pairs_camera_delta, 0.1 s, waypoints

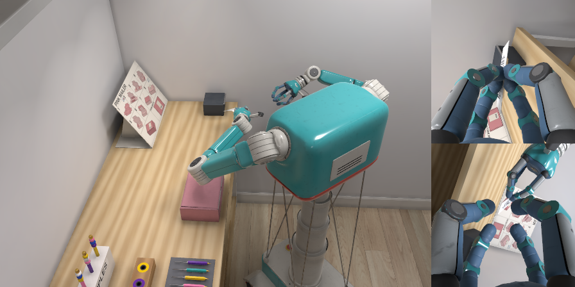R 291 -210 2010, -81 59 0, -58 -80 -18, 27, tips 0 -21 123, 20 0 123, 0 20 123, -20 0 123. L 128 -156 2019, 7 -37 93, 85 51 14, 2, tips 0 9 122, 4 0 122, 0 -7 123, -6 0 123. Base. Camera 2196, -5 -77 -64

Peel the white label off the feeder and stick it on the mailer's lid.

R: position x=+0 y=+0 z=+0 rotation rx=-0.1 ry=-0.4 rz=-0.4 grip=+1 thumb thumb_x=+0 thumb_y=-1 thumb_z=-1 index index_x=+0 index_y=+0 index_z=+0 middle middle_x=+0 middle_y=+0 middle_z=+0 ring ring_x=+0 ring_y=+0 ring_z=+0 | L: position x=-1 y=+0 z=+0 rotation rx=-0.1 ry=+0.0 rz=+0.0 grip=-2 thumb thumb_x=+0 thumb_y=-8 thumb_z=-5 index index_x=-24 index_y=-2 index_z=-18 middle middle_x=+0 middle_y=+21 middle_z=-15 ring ring_x=+24 ring_y=-2 ring_z=-17 | base forward=-5 left=-4 turn_left=+5.5
